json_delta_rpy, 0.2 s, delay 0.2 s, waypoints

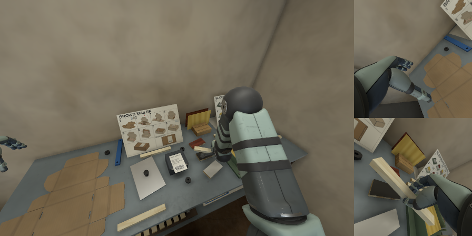R 468 -406 125, 17 -12 -98, 82 -54 21, 20, tips 13 23 104, 19 55 105, 5 55 105, -8 36 47. L 580 401 360, 0 0 -100, -100 0 0, 81, tips 13 10 103, 18 -89 104, 3 -89 105, -11 -90 102. Base. Head -22 37. Camera 133 -37 718, 74 -30 -60, -38 -93 0

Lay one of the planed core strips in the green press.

{"right": {"position": {"x": 0.7, "y": 1.3, "z": 0.4}, "rotation": {"roll": 0.5, "pitch": 0.4, "yaw": 0.2}, "grip": 0.07, "thumb": {"thumb_x": 1.9, "thumb_y": 19.7, "thumb_z": -6.9}, "index": {"index_x": -1.2, "index_y": -11.9, "index_z": -3.8}, "middle": {"middle_x": -0.4, "middle_y": -9.9, "middle_z": -3.8}, "ring": {"ring_x": 0.0, "ring_y": -0.4, "ring_z": 0.3}}, "left": {"position": {"x": 1.1, "y": 1.9, "z": -1.2}, "rotation": {"roll": -0.2, "pitch": 0.0, "yaw": 0.0}}, "base": {"forward": -18.2, "left": -28.4, "turn_left": -2.5}}
